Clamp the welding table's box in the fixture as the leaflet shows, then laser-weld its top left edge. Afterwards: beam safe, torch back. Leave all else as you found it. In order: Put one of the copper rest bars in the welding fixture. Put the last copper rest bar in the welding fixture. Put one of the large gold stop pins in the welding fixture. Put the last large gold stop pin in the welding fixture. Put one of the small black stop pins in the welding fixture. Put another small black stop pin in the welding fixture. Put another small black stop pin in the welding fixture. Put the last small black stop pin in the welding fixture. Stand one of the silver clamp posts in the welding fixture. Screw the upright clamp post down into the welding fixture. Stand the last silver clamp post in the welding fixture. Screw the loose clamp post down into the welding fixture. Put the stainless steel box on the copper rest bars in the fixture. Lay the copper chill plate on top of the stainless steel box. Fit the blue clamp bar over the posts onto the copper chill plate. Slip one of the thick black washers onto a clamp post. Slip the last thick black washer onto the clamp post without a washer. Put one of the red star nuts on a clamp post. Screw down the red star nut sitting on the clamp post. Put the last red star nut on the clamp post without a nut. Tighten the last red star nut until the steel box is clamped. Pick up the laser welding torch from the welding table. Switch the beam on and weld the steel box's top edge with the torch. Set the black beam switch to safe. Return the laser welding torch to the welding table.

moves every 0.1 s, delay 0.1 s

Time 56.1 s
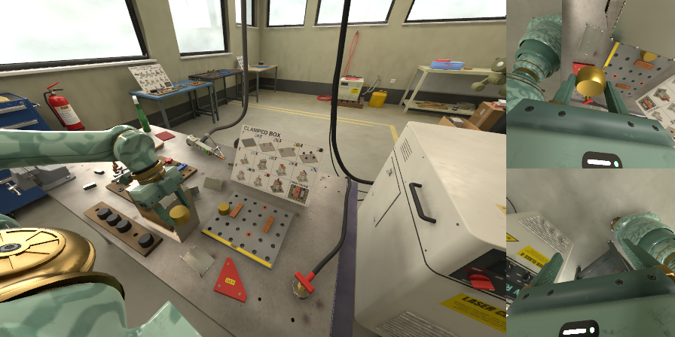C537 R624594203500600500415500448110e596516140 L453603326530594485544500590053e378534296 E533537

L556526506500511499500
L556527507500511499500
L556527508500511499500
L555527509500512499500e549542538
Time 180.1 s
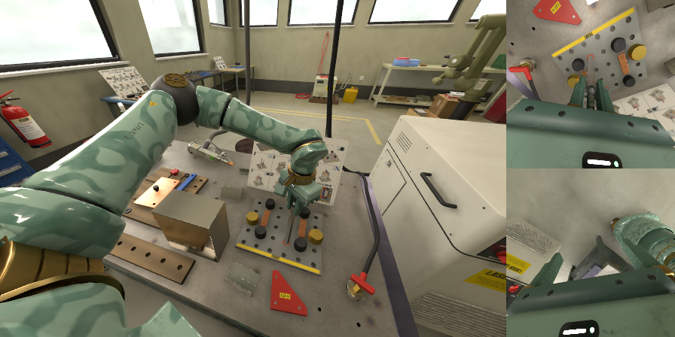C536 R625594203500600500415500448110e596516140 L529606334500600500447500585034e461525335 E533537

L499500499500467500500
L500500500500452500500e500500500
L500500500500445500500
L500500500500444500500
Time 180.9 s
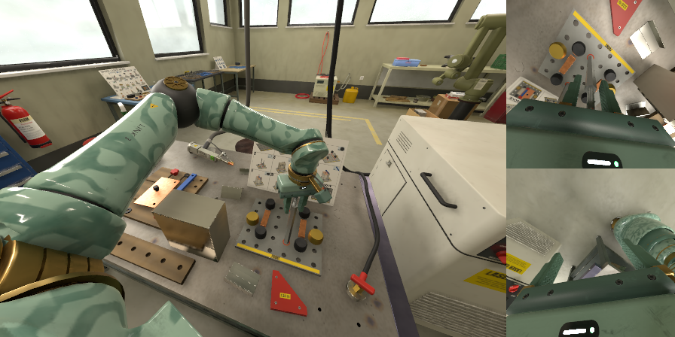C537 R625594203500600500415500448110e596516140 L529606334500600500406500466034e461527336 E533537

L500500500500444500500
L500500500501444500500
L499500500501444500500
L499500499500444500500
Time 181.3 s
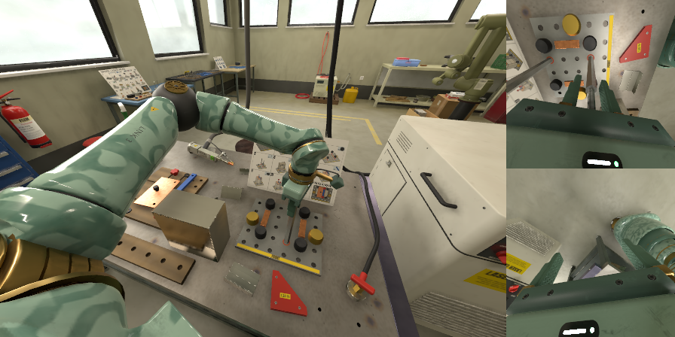C537 R625594203500600500415500448110e596516140 L529606334500600500461500408034e460530336 E533537

L500499500500444499500e498503501
L500499500501444500500
L499499500501444500500
L500500499500444500500
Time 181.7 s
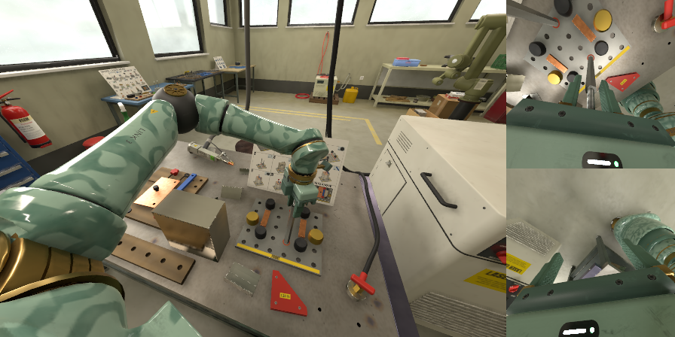C537 R624594203500600500415500448110e596516140 L529606334500600500540500409034e460531337 E533537

L500500499500444499500
L500500500500448500500
L500499500500467500500
L500500499500488500500
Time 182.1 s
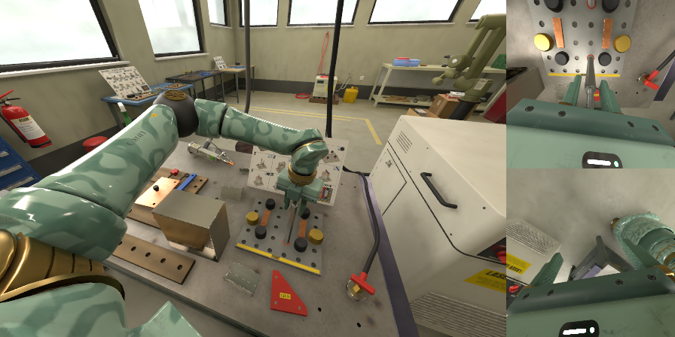C537 R625594203500600500415500448110e596516140 L529606334500600500593500462034e459534337 E533537

hold
hold
L499499500500477500500
L499499500500454500500
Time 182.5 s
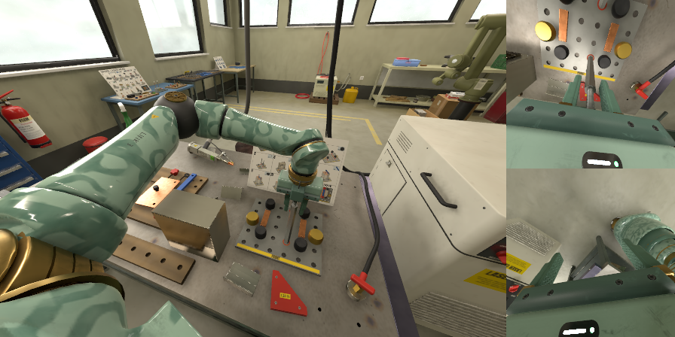C536 R624594203500600500415500448110e596516140 L529606334500600500595500470034e459534337 E533537

L500500500500445500500
L500500500500444500500
L500500500501445500500e500503500
L499500500500446500500
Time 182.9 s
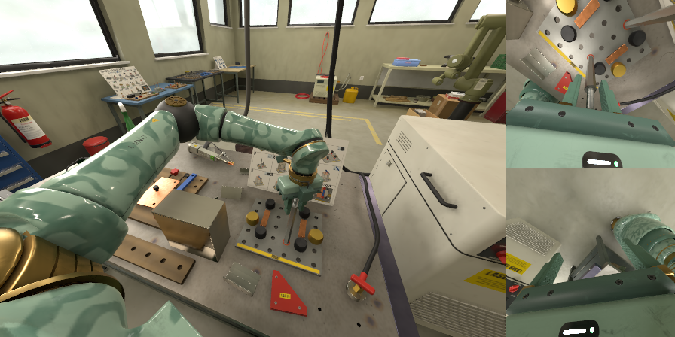C537 R624594203500600500415500448110e596516140 L529606334500600500588500547034e458537338 E533537

L499499499500458500500
L499500500500471500476
L500500500500484500500
L500500500500495500500
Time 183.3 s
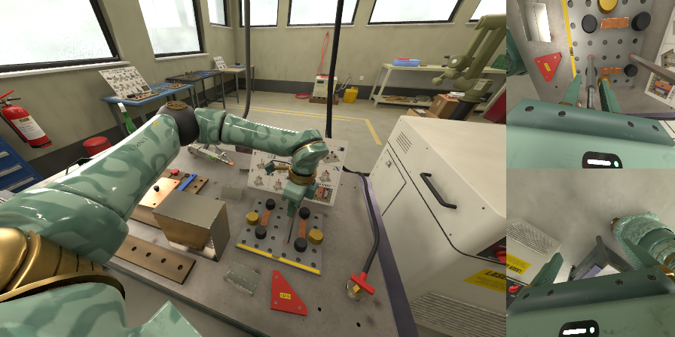C537 R625595203499600500415500448110e596517140 L529606334500600500550500586020e458539338 E533537

L500499500500519500500
L500499500500542500500
L500499499500553500493
L500499499500556500500
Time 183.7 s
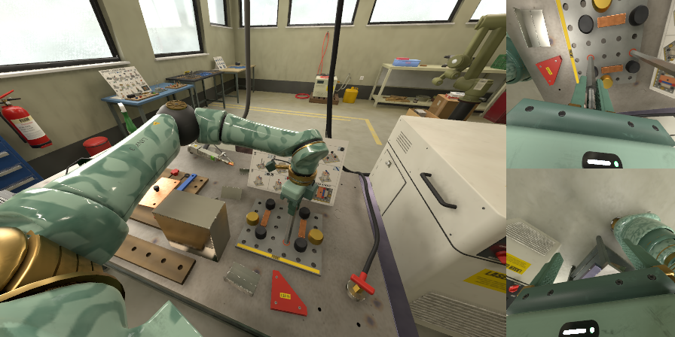C536 R625594203500600500415500448110e596517140 L529606334500600500578500563017e458537338 E533537

L500499500500556500500
L500499500500555500500
L500499500500554500500
L500499500500555500500
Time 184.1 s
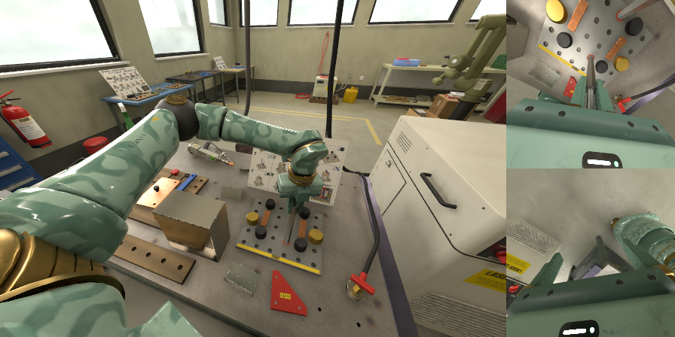C536 R625594203500600500415500448110e596517140 L529606335500600500599500487017e459534338 E533537

L500499499500555500500
L500499500500555500500
L500499500500555500500
L499499500500554500500
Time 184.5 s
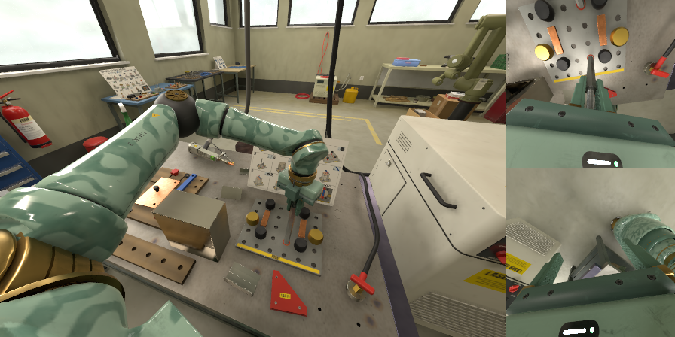C537 R625594203500600500415500448110e596517140 L529606334500600500559500419017e460532337 E533537

L499499500500555500500
L500499500500555500500
L500499500500555500500
L499499500500555500500
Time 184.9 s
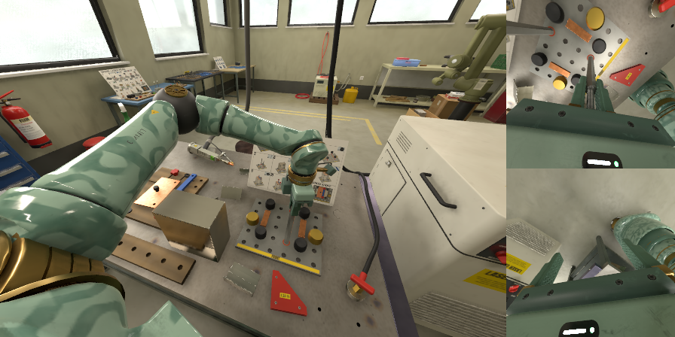C536 R625594203500600500415500448110e596517140 L529606334500600500483500401017e460530337 E533537

L499499500500555500500
L500499500500555500500
L500499500500555500500
L500499500500555500500
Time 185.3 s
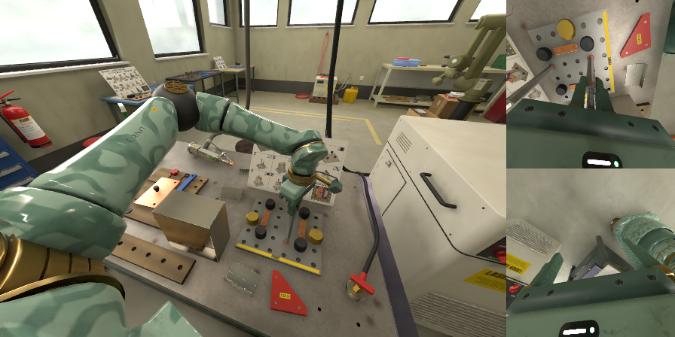C536 R625594203500600500415500448110e596517140 L529607334500600500417500444017e461528336 E533537

L500499500500555500500
L499499500500554500500
L499499500500555500500
L500499500500555500500
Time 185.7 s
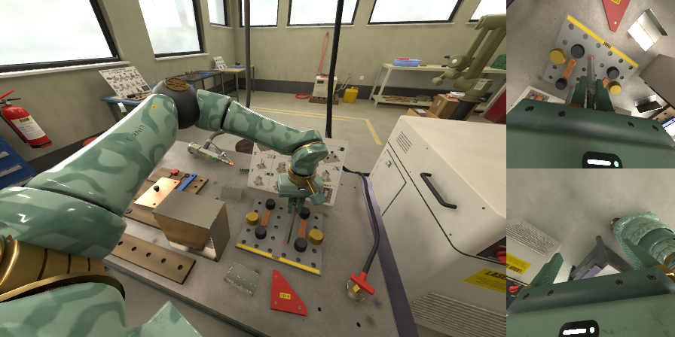C536 R625594203500600500415500448110e596517140 L529607334500600500402500520017e461527336 E533537

L500499500500556500500
L500499500500552500500
L500499500500534500500
L500499500500513500517
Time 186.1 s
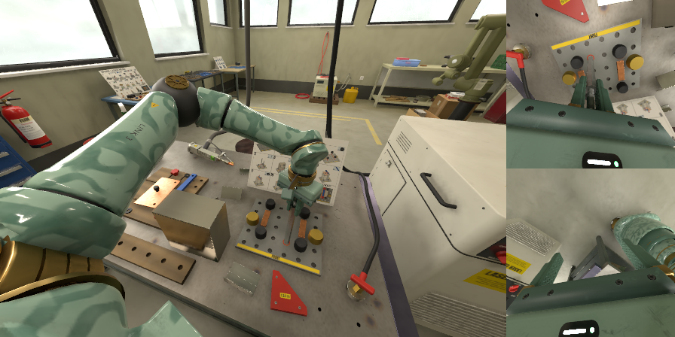C536 R625594203500600500415500448110e596517140 L529607334500600500443500582017e462526335 E533537

L500499500500496500500
L500499500500487500500
L499500500500489500500
hold
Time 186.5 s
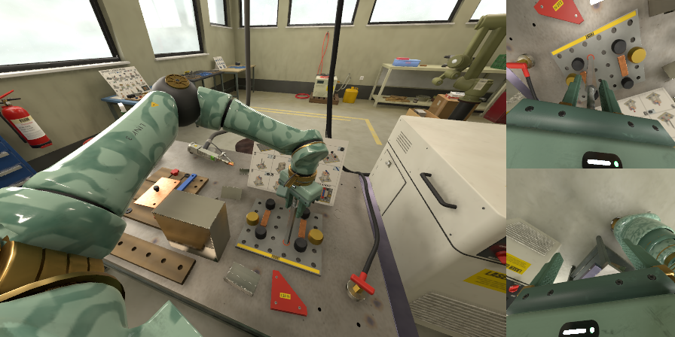C536 R625594203500600500415500448110e596517140 L529606334500600500438500579034e462526335 E533537

hold
hold
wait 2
L500499499500477500500
L500499499500454500500e501500500
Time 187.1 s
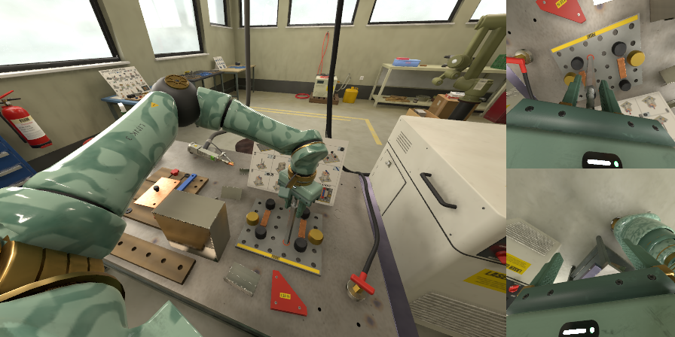C536 R625594203500600500415500448110e596517140 L529607334500600500434500575034e461526336 E533537

L500500500500445500500
L500500500500445500500
L499499500500444500500
L499500500500444500500
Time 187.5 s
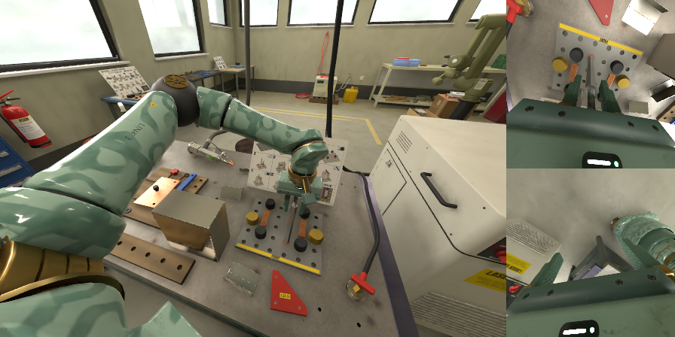C537 R624594203500600500415500448110e596516140 L529606334500600500400500506034e461527336 E533537

L500500499501444500500
L500500500501444500500
L500499499500444500500
L499499500500444499500
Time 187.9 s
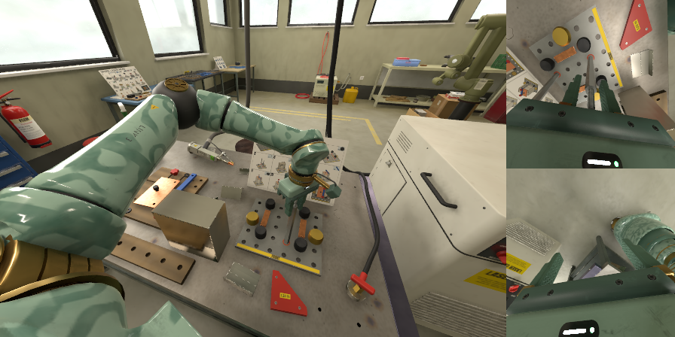C536 R624594203500600500415500448110e596516140 L529606334500600500428500431034e461528336 E533537

L500500500500444499500
L499500499500445500500
L500500500500444500500e501501500
L500499500501444500500
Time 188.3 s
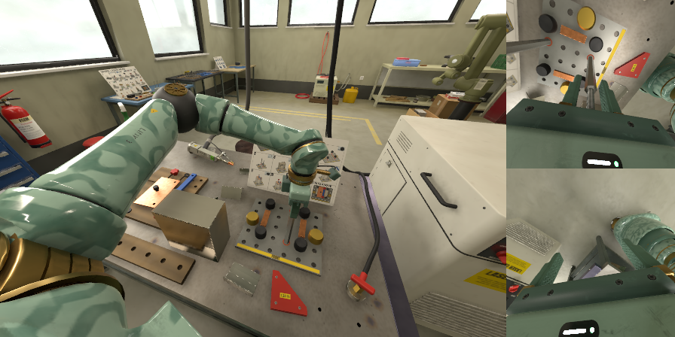C537 R624594203500600500415500448110e596516140 L529606334500600500501500400034e460530337 E533537

L500499500501444500500
L499500499500445500500
L499500500500445500500
L500500500500444500500
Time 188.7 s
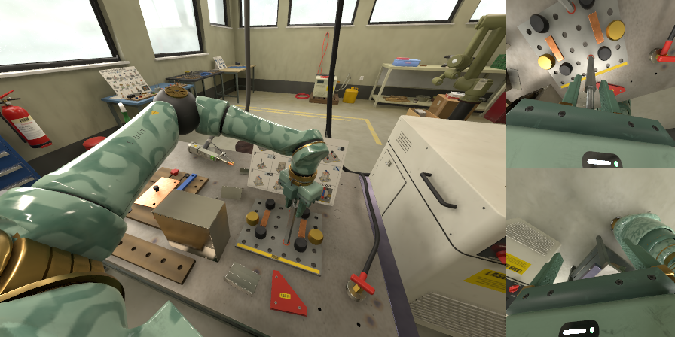C536 R625594203499600500415500448110e596516140 L529606334500600500574500432034e460532337 E533537

L500500500500444500500
L500500499500444500500
L500499499501444500500
L500499500501444500500
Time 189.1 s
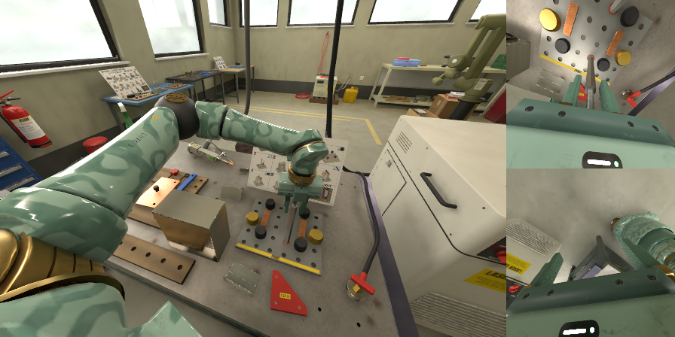C537 R625594203500600500415500448110e596516140 L529606334500600500600500508034e459535338 E533537

L499500500500444500500
L499500500500447500500
L500500500500458500500
L500499499500470500476
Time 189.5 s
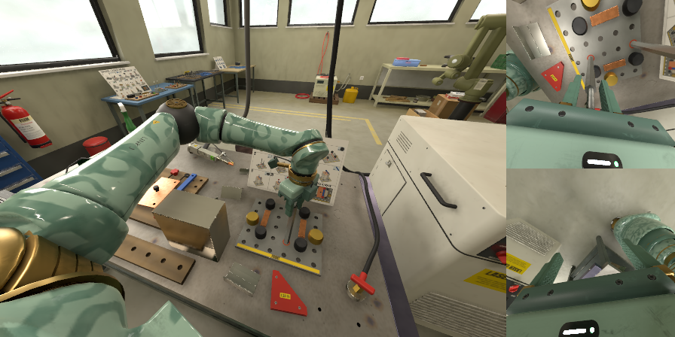C537 R625594203500600500415500448110e596516140 L529606334500600500565500576034e458539338 E533537

L500499499500483500500
L499500500500496500500
L499500500500520500500
L499500500500542500500
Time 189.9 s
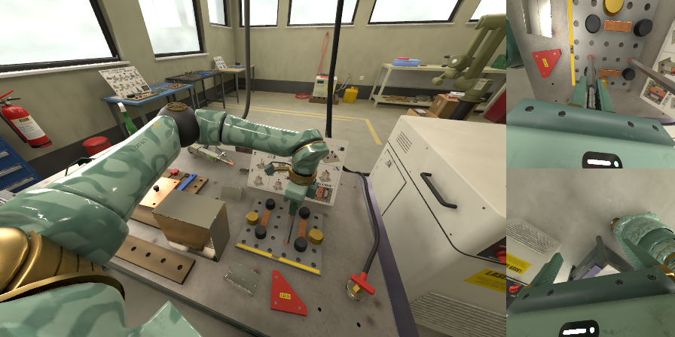C536 R625594203500600500415500448110e596516140 L529606334500600500551500586017e458539338 E533537

L500500500500553500493
L500500500500556500500
L499500500500556500500
L500500500500555500500
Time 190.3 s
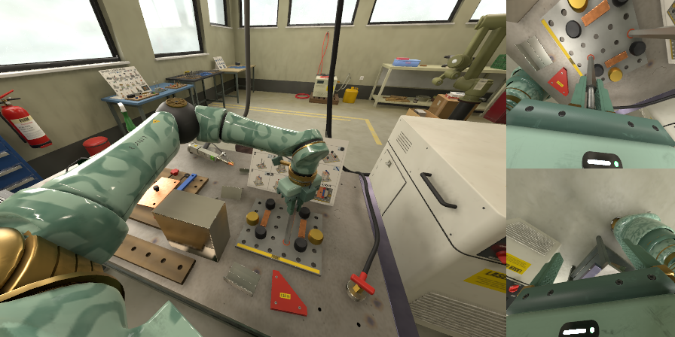C536 R625594203500600500415500448110e596516140 L529606334500600500596500526017e459536338 E533537

L500500500500555500500
L500500500500555500500e503490498
L500500500500555500500
L500500500500555500500
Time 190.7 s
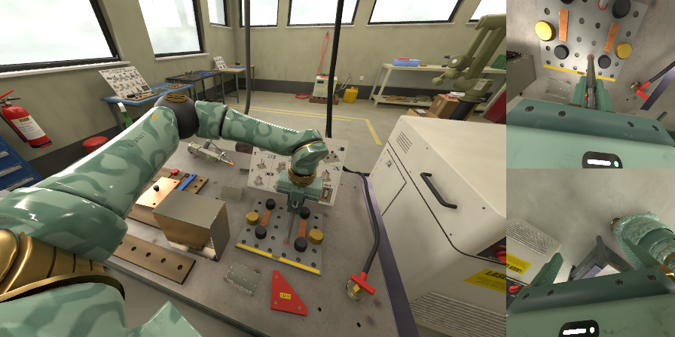C536 R625594203500600500415500448110e596517140 L529606334500600500586500449017e460532337 E533537

L500500500500555500500
L500500500500555500500
L500500500500555500500
L500500500500555500500
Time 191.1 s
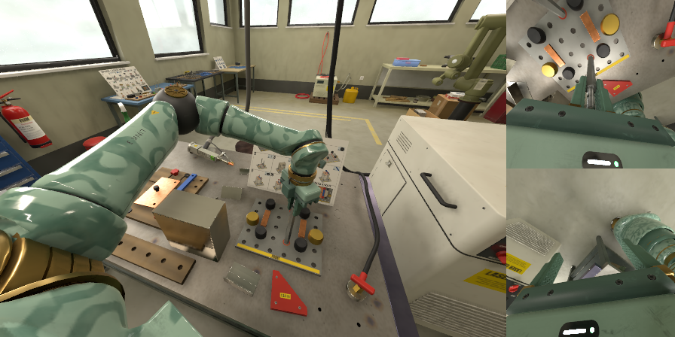C536 R625594203500600500415500448110e596517140 L529606334500600500523500403017e460530337 E533537

L500500500500555500500
L500500500500555500500
L500500500500555500500
L500500500500554500500
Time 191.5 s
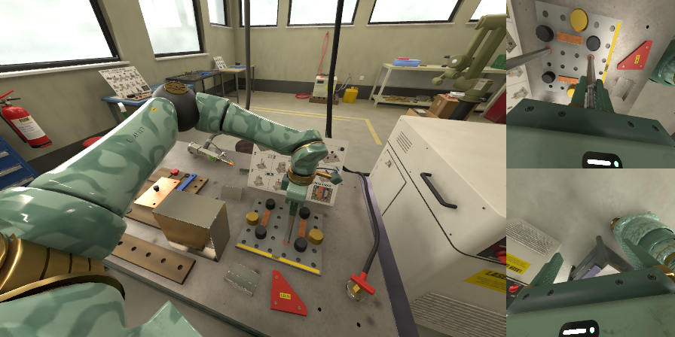C536 R625594203500600500415500448110e596517140 L529606334500600500445500416017e461529336 E533537

L500500500500555500500
L500500499500552500500
L500500499500533500500
L500500499500513500500
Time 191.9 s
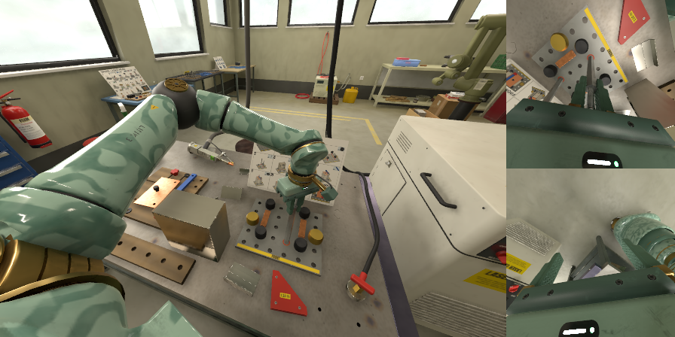C537 R625594203500600500415500448110e596517140 L529606334500600500403500476017e461527336 E533537

hold
hold
L500500500500522500500
L500500500500544500500
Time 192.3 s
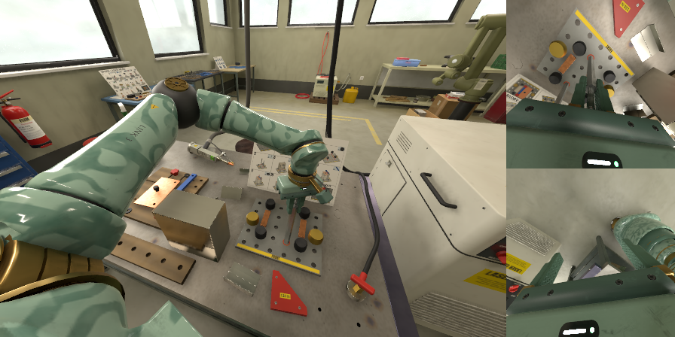C537 R625594203500600500415500448110e596516140 L529606334500600500401500483017e461527336 E533537

L500500499500554500500
L499500499500554500500
L499500499500555500500
L499500500500552500500
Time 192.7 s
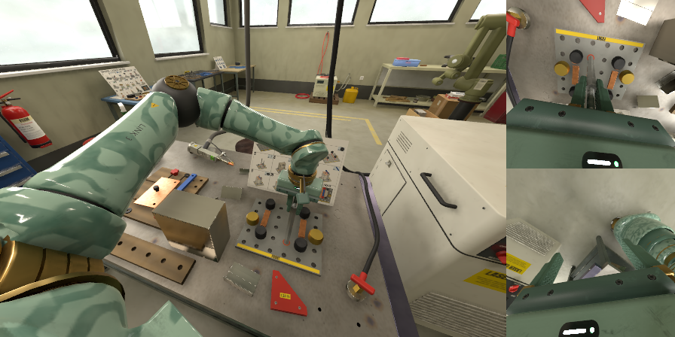C537 R625594203500600500415500448110e596516140 L529607334500600500418500557017e461526335 E533537

L499500500500534500500
L499500500500513500517
L499500500500496500500
L500500500500483500500
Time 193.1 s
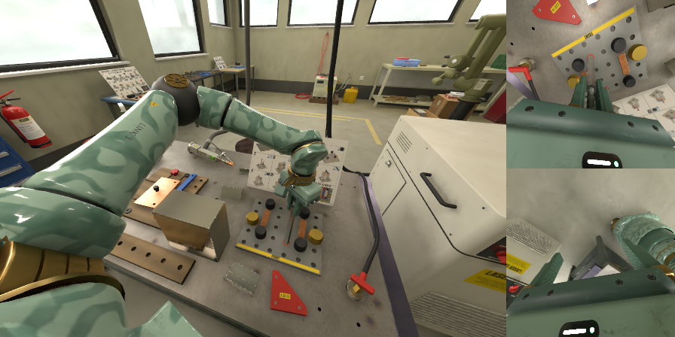C536 R625594203500600500415500448110e596517140 L529607334500600500447500585034e462526335 E533537

L500499499500466500500
L500499499500452500500
L500500500500445500500
L500500500500444500500e500500500
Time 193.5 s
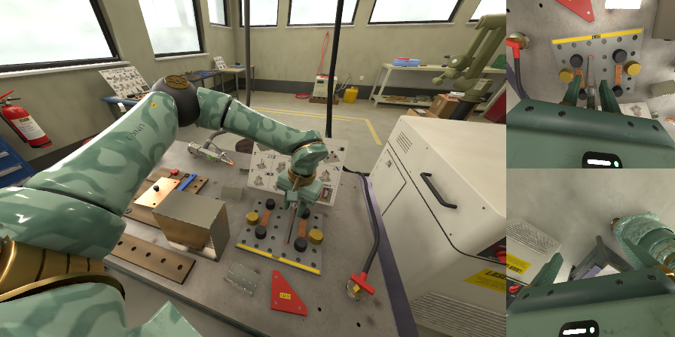C536 R625594203500600500415500448110e596517140 L529607334500600500411500545034e461527336 E533537

L499500500500444500500
L499499500501444500500
L500500500500444500500
L500500500500444500500
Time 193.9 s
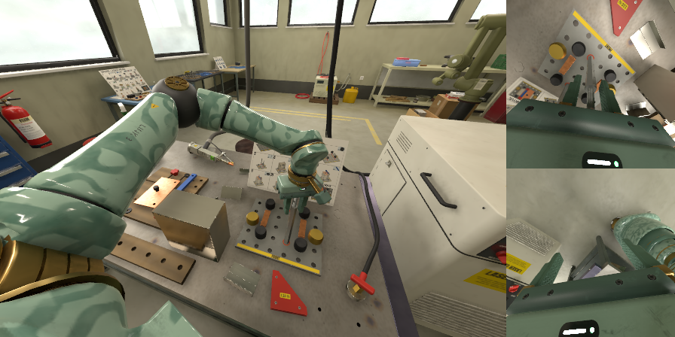C536 R625594203500600500415500448110e596516140 L529607334500600500406500466034e461527336 E533537

L500500500500444500500
L500499499501445500500
L500499499501444500500
L500499500500445499500
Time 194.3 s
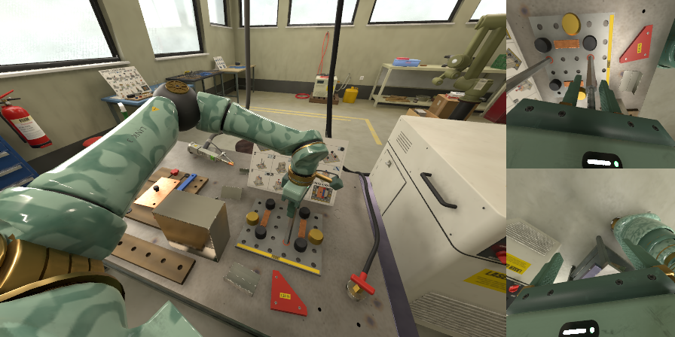C536 R625594203500600500415500448110e596516140 L529607334500600500461500408034e461529336 E533537

L499500500500445499500
L499500500500444500500
L500500499500443500500
L500500500501444500500
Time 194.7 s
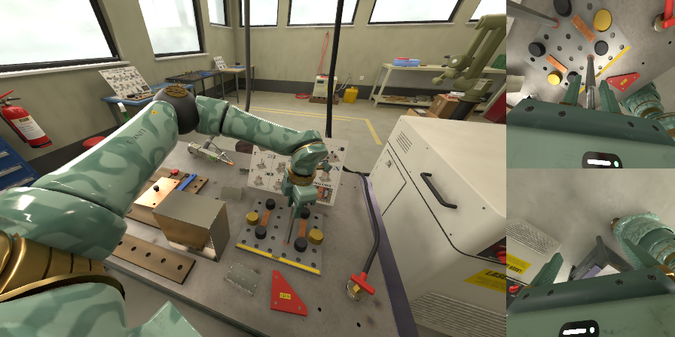C536 R625594203500600500415500448110e596516140 L529607334500600500541500409034e460532337 E533537

L500499500501445500500e501501500
L499500500500444500500
L500500499500444500500
L500500499500444500500
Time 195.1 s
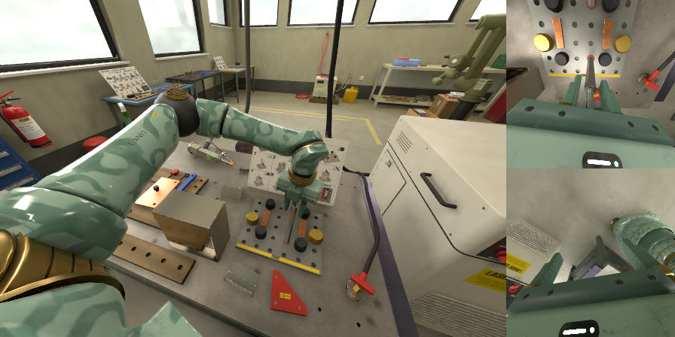C536 R625594203500600500415500448110e596517140 L529607335500600500594500467034e459534337 E533537

L500499500500444500500
L499499500500443500500
L499500500500444500500
L500500500500446500500
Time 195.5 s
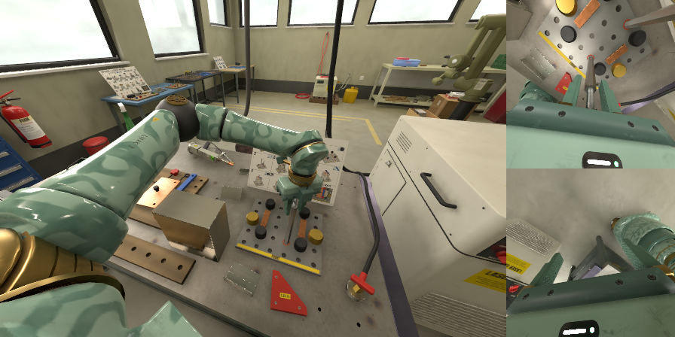C536 R625594203500600500415500448110e596517140 L529607334500600500588500547034e459537338 E533537

L500500500500458500500
L500499500500471500476
L499500499500484500500
L500500500501496500500
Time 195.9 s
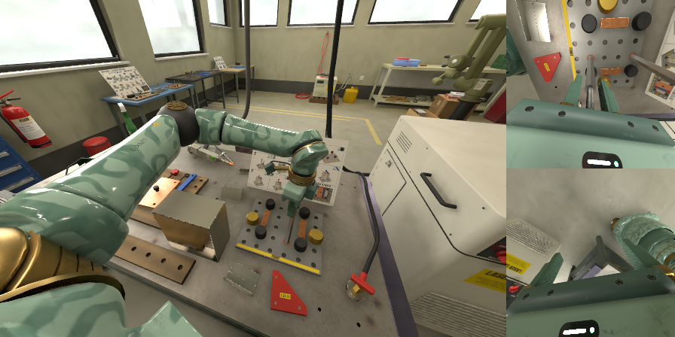C536 R625594203500600500415500448110e596517140 L529607334500600500550500587017e458539338 E533537

L500500500500520500500
L500500500500542500493
L500500500500553500500
L500500500500555500500
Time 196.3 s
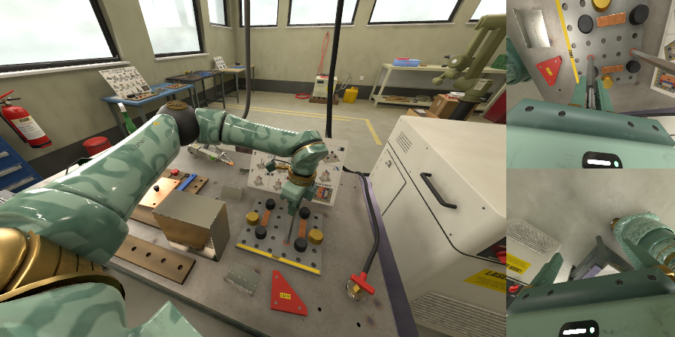C536 R625594203500600500415500448110e596517140 L529607334500600500578500562017e459537338 E533537

L500500500500555500500
L500500500500554500500
L500500500500554500500
L500500500500555500500
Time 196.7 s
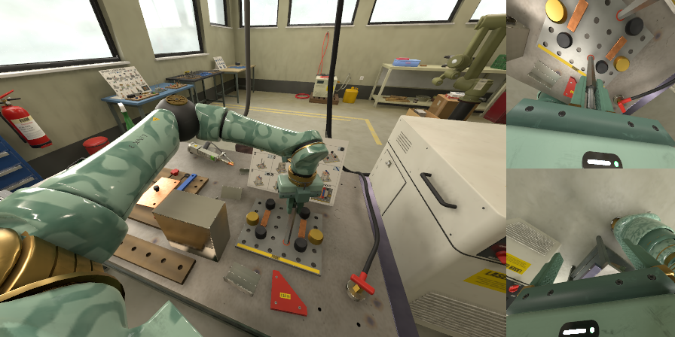C536 R625594203500600500415500448110e596517140 L529607334500600500599500487017e459534338 E533537

L500500500500555500500
L500500500500551500500
L500500500500532500500
L500500500500512500500
